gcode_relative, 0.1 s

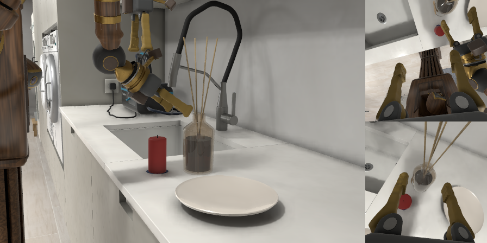R 481 -171 177, 82 9 -57, 11 -99 0, 78. L 428 -47 324, 0 0 -100, 0 -100 0, 100. Camera 124 -994 303, 41 90 -18, 91 -41 1

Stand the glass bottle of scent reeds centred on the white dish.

T1 G91 G1 X9.4 Y1.4 Z-3.0
